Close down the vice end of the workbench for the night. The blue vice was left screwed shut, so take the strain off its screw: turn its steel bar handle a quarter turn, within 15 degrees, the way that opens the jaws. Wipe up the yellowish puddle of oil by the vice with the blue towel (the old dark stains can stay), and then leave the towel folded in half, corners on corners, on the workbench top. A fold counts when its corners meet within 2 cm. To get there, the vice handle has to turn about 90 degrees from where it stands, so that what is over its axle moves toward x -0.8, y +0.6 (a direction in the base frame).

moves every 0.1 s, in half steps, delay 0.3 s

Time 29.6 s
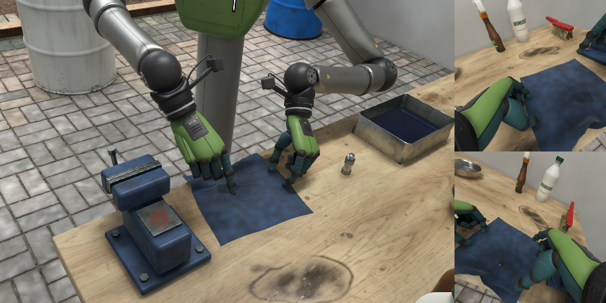C538 R507632406522597514556500417072t515488623i515606623m506544575r490540566l478539559e438584490 L544650426464591480451500587023t515480624i515426625m506456574r490460566l479461560e617624508

R496506498496502505500t500511501i500482502
R496512498494504509500t500515501 Lt498499501
R496516498492504513500t500513501i500489500
R498514497491504514500t500512500i500489500
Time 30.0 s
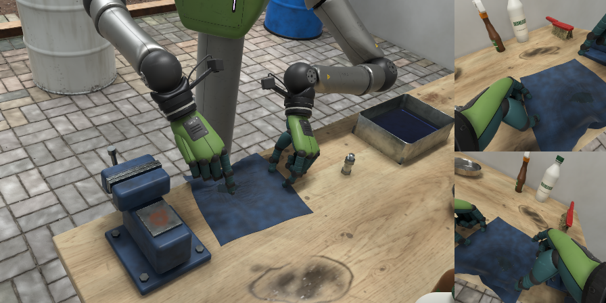C538 R507632406520597514556500417064t515491624i515597625m506544575r490540566l478539559e438584490 L544650426464591480451500587023t515480624i515426625m506456574r490460566l479461560e617624508

R495516496491506514500t500513500i500489500
R492516496492506513500t500511500i500490500
R495516496492506513500t500510500i500495500
R498516497492506516500t500503499i500495499m500500499 Lt499499499
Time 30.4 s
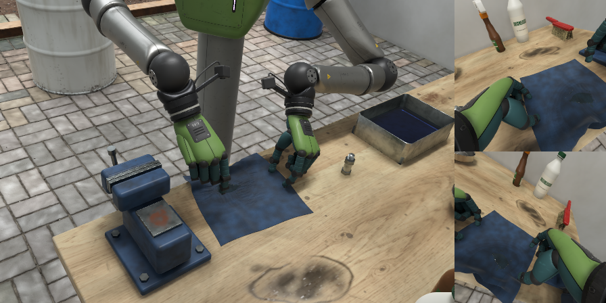C538 R505635405512599507553500415039t515508625i515581626m506544575r490540566l478539559e437583490 L544650426464591480451500587023t515480625i515426625m506456574r490460566l479461560e617624508

R498518497492506516500t501516497i502481496m500500497r500501498l501500498
R496518498492504513500t500501500i499500500m500500499r500501500l501500500
R496518498494502509500t500507499i500495499
R499516498t499495501i498510501m500500502r500500501l500500501
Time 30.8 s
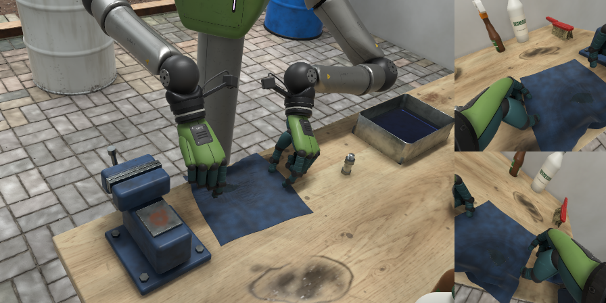C538 R504639404501600501549501413025t515518624i516572625m506544574r490540566l478539559e437581490 L544650426464591480451500587023t515480625i515426625m506456574r490460566l479461560e617624508

R499516498e502520503
R499516498t500496501 Lt498499500
R500516500i500502501
R500514500
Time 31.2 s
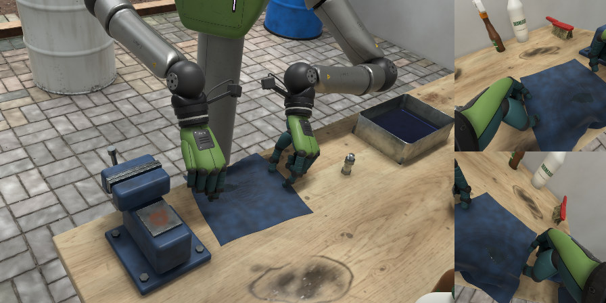C538 R503642403495600498548500412018t515523624i515569624m506544574r490541566l479539559e439582490 L544650426464591480451500587023t515480624i515426625m506456574r490460566l479461560e617624508

R500516500
R500516500
R500514500
R500510500
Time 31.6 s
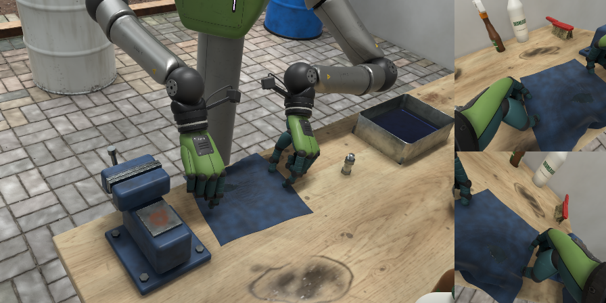C538 R503646403496600498548500412023t515520624i515574626m506544575r490540566l479539559e439585490 L544650426464591480451500587023t515480624i515426625m506456574r490460566l479461560e617624508

R500508500
hold
hold
Rt500506500i500495500 Lt500495500i500504500
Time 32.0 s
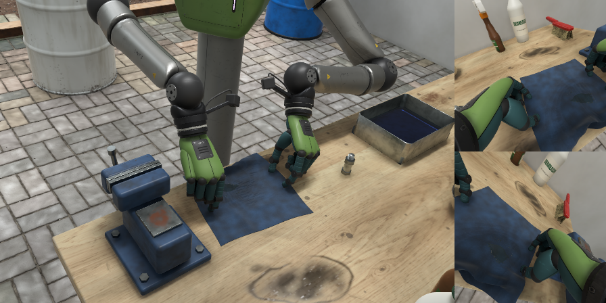C538 R503648403496600497548500412023t515520624i515573626m506544575r490540566l479539559e440586490 L544650426464591480451500587023t515480624i515426625m506456574r490460566l479461560e617624508

R500506500 L500504500
R500504500i500494500 Li500504500
Rt500505500i500494500 Lt500495500i500504500
Rt500504500i500494500 Li500504500
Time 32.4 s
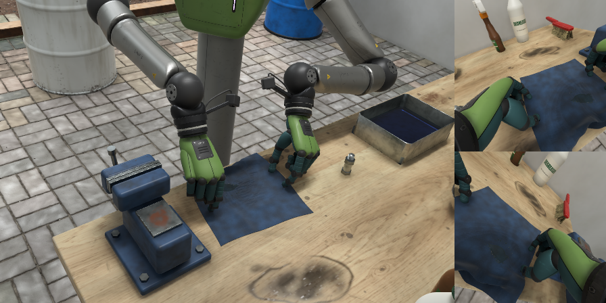C538 R503648403496600497548500412020t515522625i515572626m506544575r490540566l479539559e440586490 L544650426464591480451500587022t515479624i515428625m506456574r490460566l479461560e617624508

Rt500505500i501493500 Lt499495500i500504500
Rt500505500i501492500 Lt499494500i500504500
Rt500505500i501492500 Li500504500
Rt500505500i501492499 Lt499493499i500504500
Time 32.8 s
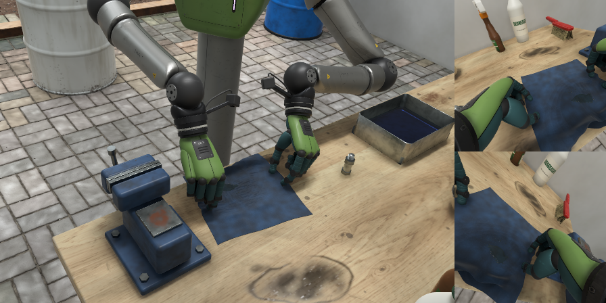C538 R503648403496600497548500412012t515528625i515567626m507544575r490540566l479539559e440586490 L544650426464591480451500587016t516476625i515432625m506456574r490460566l479461560e617624508

Rt500505500i501491499 Lt499493499i500504500
Rt500505500i501492500 Lt498493499i500504500
Rt500505500i501494500 Li500504500
Rt500506500i501494499 Lt498496500i500505500
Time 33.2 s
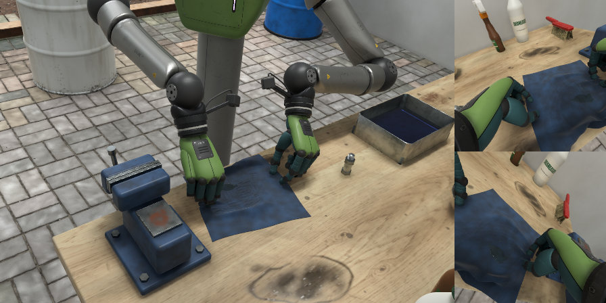C538 R503648403496600497548500412003t515533625i516559626m506544575r490540566l479539559e440586490 L544650426464591480451500587009t517471625i516437625m506456574r490460566l479461560e617624508

R498506501t500506499i501493498 Lt499496500i501505500
Rt500508499 Lt499495500i501505500
Rt500508499 Lt499494499i501505500
R500506500t500506498m500500499 Lt498494500i500505500
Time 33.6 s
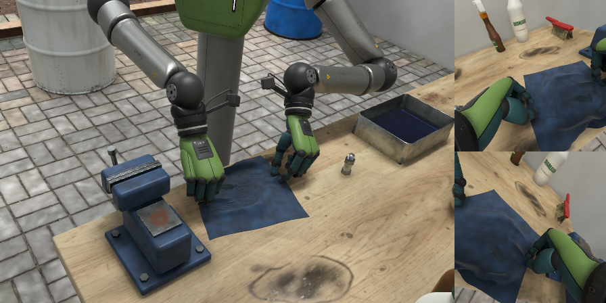C538 R503648403496600498548500412000t515538625i517552626m506544575r490540566l479539559e440586490 L544650426464591480451500587003t516467625i516442626m506456574r490460566l479461560e617624508

Rt501510496i501492497m500500497r500500497l500500498 Lt498494499i500505499
Rt501511496i502491497l501500497 Lt499495500i501506499
Rm500500497r500500497 Lt499492499
Rm500500497r500500497l501501497
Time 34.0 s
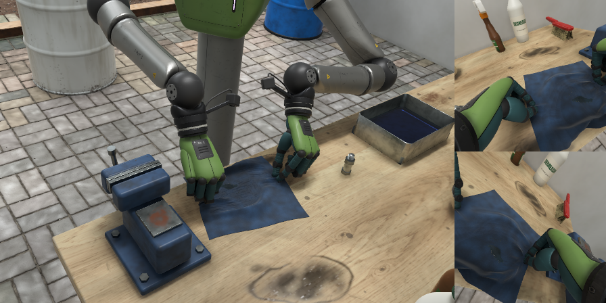C538 R503648403496600498548500412000t515540625i517550625m506544574r490540566l479539559e440586490 L544650426464591480451500587000t516462625i516447626m506456574r490460566l479461560e617624508

Rm500500497r500500497 Li500504499
Ri501491496m500500497r500500497l500500498 Lt499491497i501506498r500500499l500500499
Rt501511496m500500497r500500497l500500498 Lt500487495i502511496m500500497r500500497l500500497
Rm500500497l500500498
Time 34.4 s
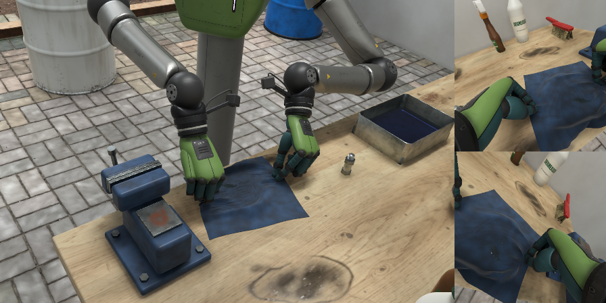C538 R503648403496600498548500412000t514541625i518550625m506544570r490540562l479540556e440586490 L544650426464591480451500587000t516461626i517448626m506456574r490460566l479461560e617624508

Rm500500497r500501497l500501498 Lm500500497r500500497l501500497
R500500500m500500497l500501498 L500498500t499488496m500500497r500500497l501499498
R498494501 L500490500m500500497l501499498
R498488501m500501498r499501499l500501499 L499486498t500491497i501508497m500500497r500500497l500500498
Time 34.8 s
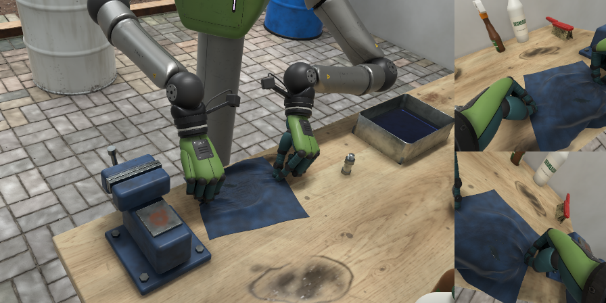C538 R503648403496600498548500412000t514541624i518550625m507544566r490540559l479540553e440586490 L544650426464591480451500587000t517458625i518449625m506456571r490460563l479461557e617624508

R500484500 L500484500t500492497i500508497m500500497r500500497l500500498
R502484499r499501499 L500486500t500491497i500509497m500500497r500499497l500500498
R500486500r500502499 L502488499t501490497i501510497m500500497l500499498
L500492500r500499498
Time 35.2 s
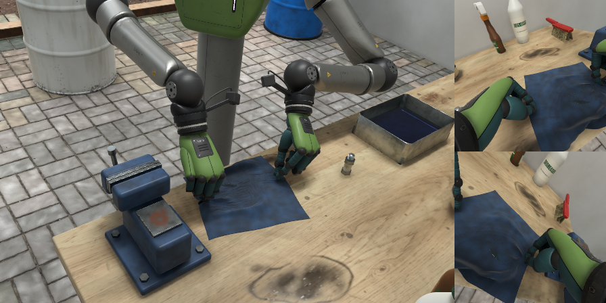C538 R503646404496600498548500412000t513541624i518551625m507544563r490541557l478541551e439586490 L544648426464591480451500587000t515458625i518448626m506456568r490460560l479460554e616623507

Lt501491497i501509497m500499499r499499499l500499499
R500500500 Lt501492497i501508497m500499500
Ri500491497 Lt501495499i501505499m500500502r500499502l500500502
Lt501496498i501502499m500501504r500500503l501501503
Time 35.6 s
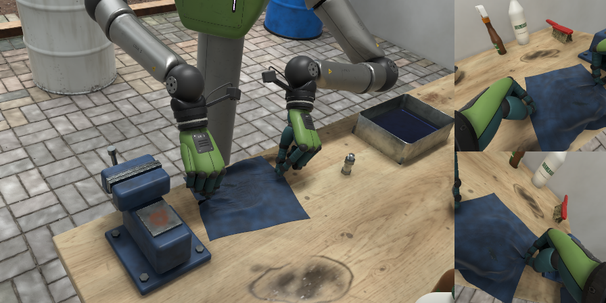C538 R503644404496600498548500412000t513541624i518551625m507545563r490543556l478541551e439584490 L544646426464591480451500587000t515458625i517448626m506456564r490459557l479459552e617623507

Rt503509498i501492498m500500499 Lt500498499i500499500m500501506r500501505l501502504
Rt502505499i501496499m500500501r500499501l500500501 Lm500500506r500501505l501502504
Rt502504499i501498500m500499504r500498503l501499503 Li500498500m500500505r500501504l500501504
Rt502502499i500501500m500499507r500498506l501498505 Lr500500503
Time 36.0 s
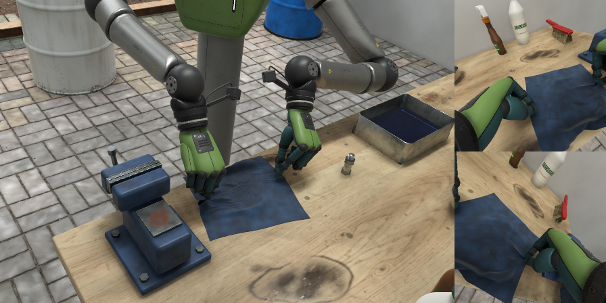C538 R503644404496600498548500412000t513541624i517551625m507545563r490543556l478541551e439584490 L544646426464591480451500587000t515461625i517450625m506456567r490459560l479459554e617623507

Rt502504498i500499499m500499507r500499506 Lm500500502r500500502
Rt501503499i500500499r500499504l500499503 Ll500500501
Rt501502499i500502500m500500503r500499503l500500503 Lr500500501
Rt501503499m500500503r500499503
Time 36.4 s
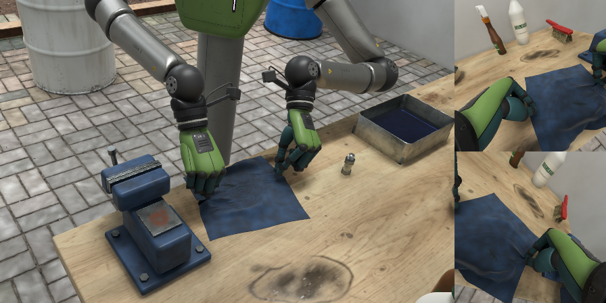C538 R503644404496600498548500412000t513540625i517550625m507544568r490541560l479540555e439584490 L544646426464591480451500587000t515461625i517450625m506457573r490460565l479461559e617623507

hold
Rt501504499i500501500
hold
hold
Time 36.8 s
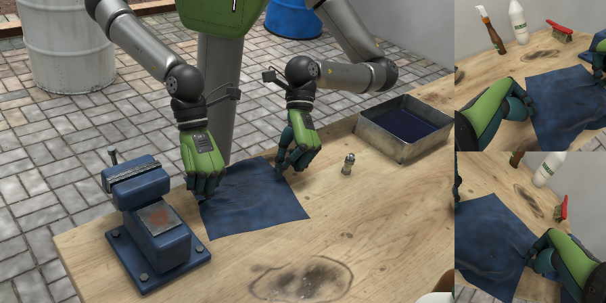C538 R503644404496600498548500412000t513539625i518550625m507543573r490540565l479539558e439584490 L544646426464591480451500587000t515461625i517450625m506456574r490460566l478461559e617623507

Ri500502500
hold
hold
hold
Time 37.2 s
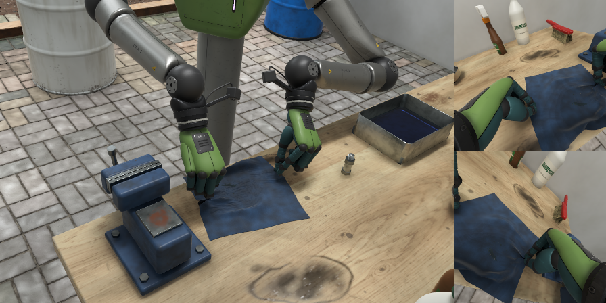C538 R503644404496600498548500412000t513539625i518549625m506543573r490540565l479540559e439584490 L544646426464591480451500587000t515461625i517450625m506456574r490460566l478461559e617623507

hold
hold
hold
hold
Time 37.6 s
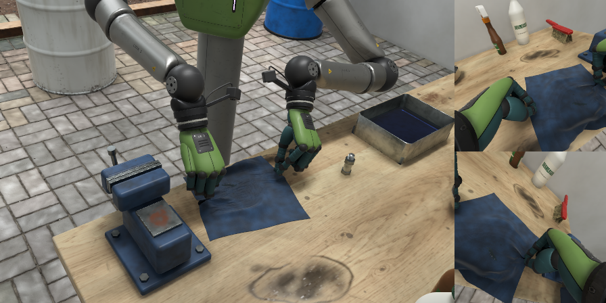C538 R503644404496600498548500412000t513539625i518549625m506543573r490540565l479540559e439584490 L544646426464591480451500587000t515461625i517450625m506456574r490460566l478461559e617623507

hold
hold
hold
hold
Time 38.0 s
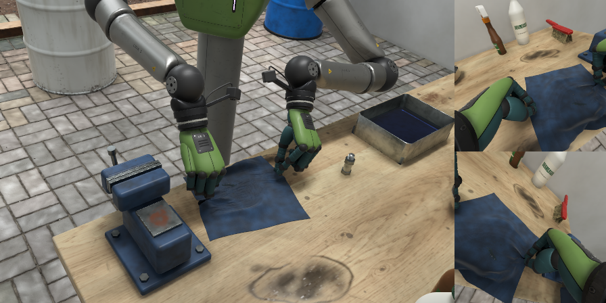C538 R503644404496600498548500412000t513539625i518549625m506543573r490540565l479540559e439584490 L544646426464591480451500587000t515461625i517450625m506456574r490460566l478461559e617623507

Rt501503499
hold
hold
Rt501504499
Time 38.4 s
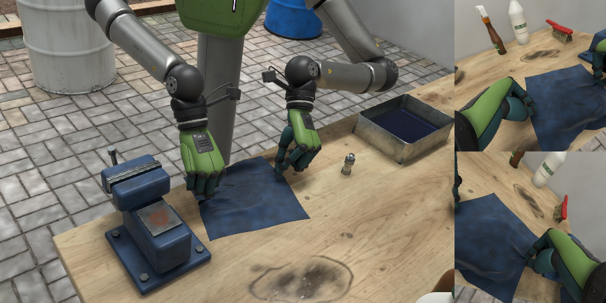C538 R503644404496600498548500412000t513539625i518549625m506543573r490540565l479540559e439584490 L544646426464591480451500587000t515461625i517450625m506456574r490460566l478461559e617623507

hold
hold
hold
hold
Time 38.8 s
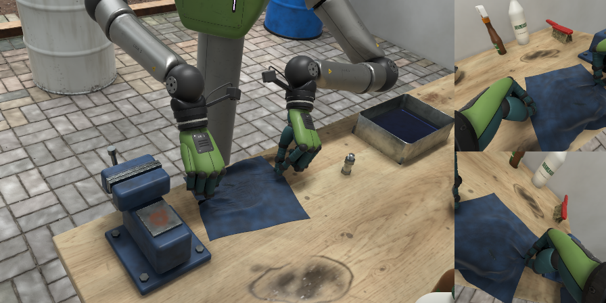C538 R503644404496600498548500412000t513538625i518549625m506543573r490540565l479540559e439584490 L544646426464591480451500587000t515461625i517450625m506456574r490460566l478461559e617623507

hold
hold
hold
hold
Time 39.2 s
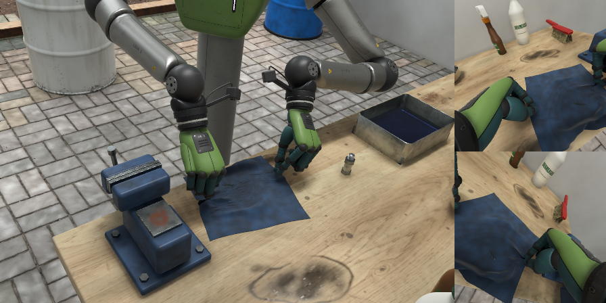C538 R503644404496600498548500412000t513539625i518549625m506543573r490540565l479540559e439584490 L544646426464591480451500587000t515461625i517450625m506456574r490460566l478461559e617623507

hold
Rt501503499
hold
hold
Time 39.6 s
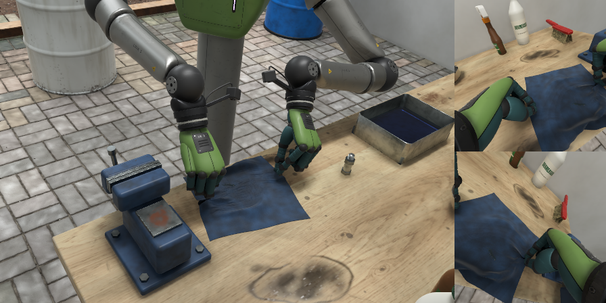C538 R503644404496600498548500412000t513539625i518549625m506543573r490540565l479540559e439584490 L544646426464591480451500587000t515461625i517450625m506456574r490460566l478461559e617623507

Rr500500499
Rt501504498m500500499
Ri500502500
hold
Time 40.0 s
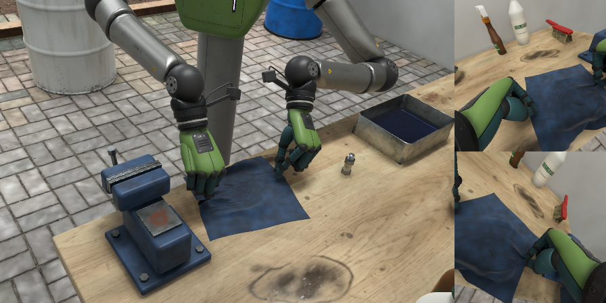C538 R503644404496600498548500412000t513538624i518549625m506543573r490540565l479540559e439584490 L544646426464591480451500587000t515461625i517450625m506456574r490460566l478461559e617623507

Rt501506499i501500500m500500498r500501499l500500499
Rt501506499m500500497r500501498l500500498
Rr500500497l500500498
Rt501504499i500502500r500500498
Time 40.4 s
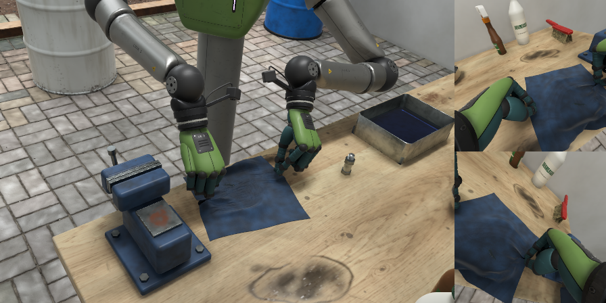C538 R503644404496600498548500412000t513538624i518549625m507543572r490540564l479540558e439584490 L544646426464591480451500587000t515461625i517450625m506456574r490460566l478461559e617623507

Rt501503499i499502500m500500501r499500500
Rr500500501l501500501
hold
Ri500502500m500500501r500500501
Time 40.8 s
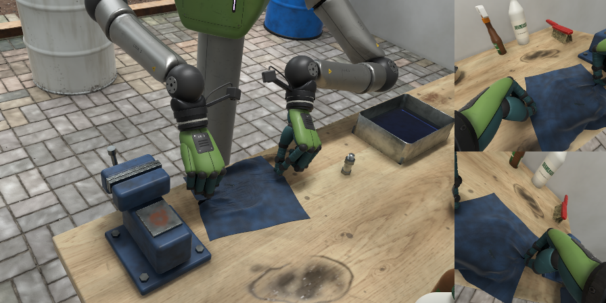C538 R503644404496600498548500412000t513539624i519549625m507543570r490540562l478540556e439584490 L544646426464591480451500587000t515461625i517450625m506456574r490460566l478461559e617623507

hold
Li500499500
hold
hold
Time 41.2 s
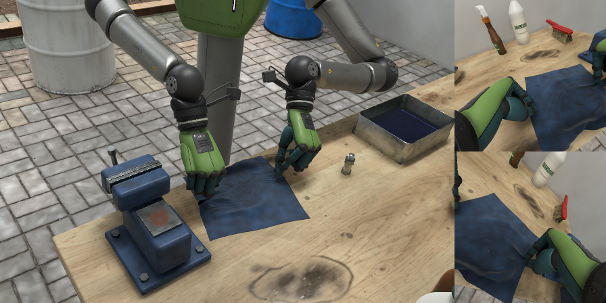C538 R503644404496600498548500412000t513539624i518549625m506543571r490540563l479540557e439584490 L544646426464591480451500587000t515461625i517450625m506456574r490460566l478461559e617623507

hold
hold
R500500500500502500500t501503499i501503501 Lt500498499i499497501
Rt501497500i500509502m500500501r500500501l500500501 L500502497500502500500t500506500i499489502
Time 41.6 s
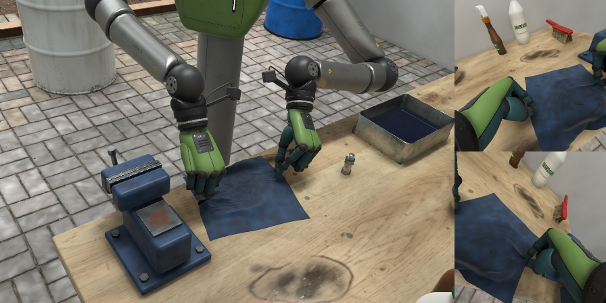C538 R503644404496600498548500412000t513539624i518549625m506543571r490540563l479540557e439584490 L544646426464591480451500587000t515461625i518450625m506456574r490460566l478461559e617623507

R502502499500502500500t501488500i499519503m500500502r500500502l500500502 L499502496t500516500i498477502
R502502499500504500500t500485500i498520501m500500503r500500502 L501502494500504500500t500520500i498478500
R500504500500504500500i498516500r500500502 L500502493500504500500t500515499i499484498
R500502500498504501500t500495500i498506498 L501504494502504499500
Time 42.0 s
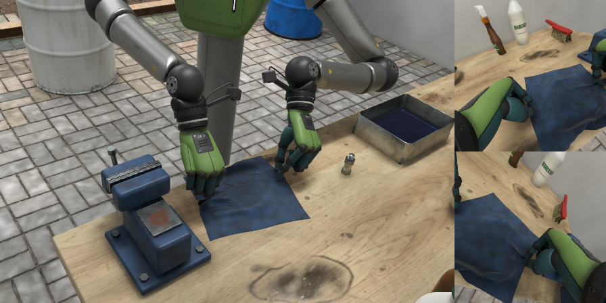C538 R503644403496600498547500412000t514538624i519552626m506543572r490540564l479540558e439584490 L544646425464591480452500588000t515464625i517445627m506456574r490460566l478461559e617623507

R500502500500504500500i499501498 L498502494500506500500
R500502500500504500500t501501500i499499499 L500502493500506500500
R500504500500504500500i499499499 L501504494500504500500
Rt501502500 L499504496500504500500
